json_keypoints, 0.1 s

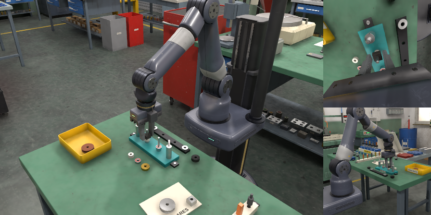R 480 10 871, 0 0 -100, -100 0 0, 32. Base. Camera 999 660 1475, -58 -64 -51, -74 67 1
{"arm": {"points": [480.0, 10.5, 990.9, 506.1, 10.2, 870.9, 453.7, 10.4, 870.9]}, "base": [0.0, 0.0, 0.000]}

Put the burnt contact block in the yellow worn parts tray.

{"arm": {"points": [478.5, 10.0, 990.4, 489.2, 10.5, 870.4, 468.8, 10.5, 870.3]}}
